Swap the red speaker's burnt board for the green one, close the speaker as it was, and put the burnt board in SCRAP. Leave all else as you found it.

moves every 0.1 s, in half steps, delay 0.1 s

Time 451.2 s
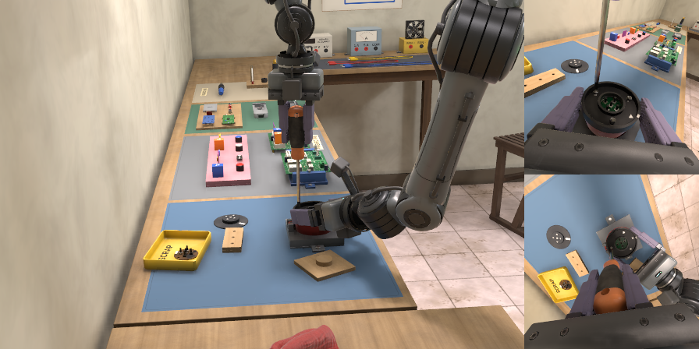C519 R513583542501600500600500510033e511478606 L520619543451531582586500551081e569527461

R500500500500382500500
R500498500500382500500
R500498500500382500500
R499500498500382500500
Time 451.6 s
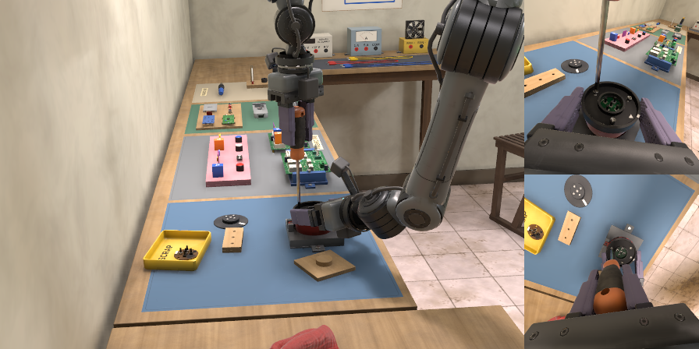C519 R513583542501600500564499577033e510471602 L520619543451531582586500551081e569527461

R500500500500382500500e499460470
R500500500500382500500e501466474
R500500500500382500500e501486487
R500500500500382500500e500504500
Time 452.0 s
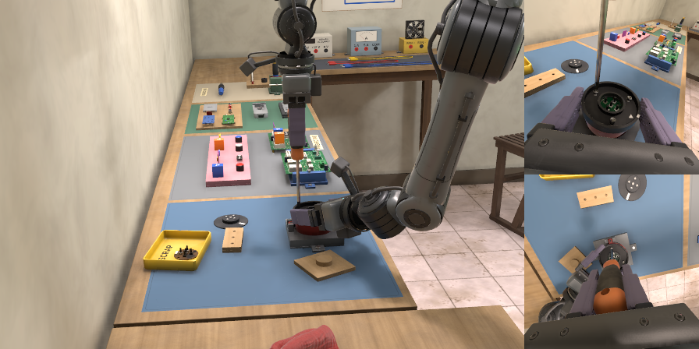C519 R513583541500600501479499598033e510465597 L520619543451531582586500551081e569527461

R502500499500382500500e500506504
R503500501500382500500e500498500
R501498502500382500500e500490496
R500500500500382500500e500496500
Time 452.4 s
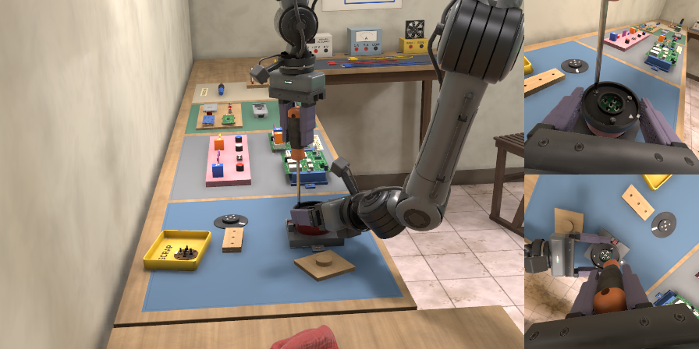C519 R513583542500600501411499545033e510464596 L520619543451531582586500551081e569527461

R500500500500382500500e499498498
R500500500500388500500e499496498
R500498500500416500500
R500498500500446500500e500498500
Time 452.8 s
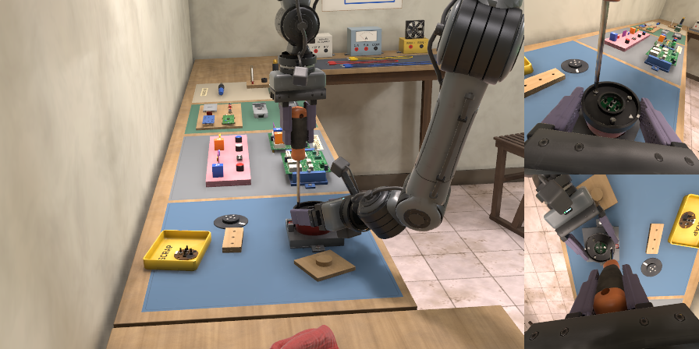C519 R513583542499600500407499463033e510463596 L520619543451531582586500551081e569527460

R500500500500458500500e500506504
R499500503502462499500
R498498501500462500500
R499500498500464500500e500500500
